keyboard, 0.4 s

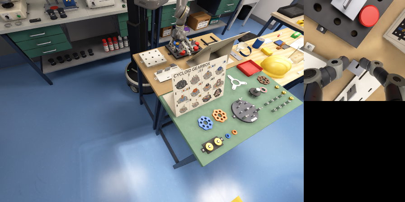R 238 659 935, 9 99 -5, 86 -10 -50, 18, tips 0 -22 176, 30 124 157, 0 19 178, -30 125 157. Base. Camera 1588, 3 84 54, 100 -4 0

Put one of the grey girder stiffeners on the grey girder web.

> a74 s74 e20 x1
